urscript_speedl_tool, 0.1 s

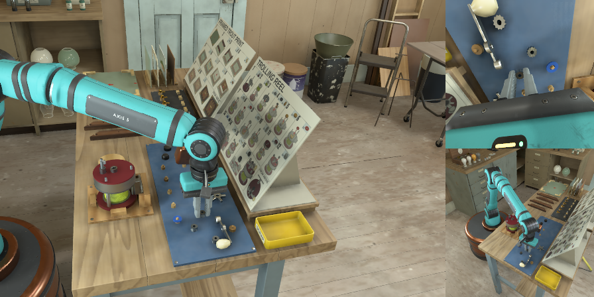R -13 719 799, -1 100 0, -95 0 -31, 16. Camera 742, 3 54 84, 100 -6 0

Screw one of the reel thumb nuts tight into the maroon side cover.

speedl(in_tool([-0.079, 0.081, -0.123, 0.01, 0.04, -0.60]), a=5)
rq_move(255)
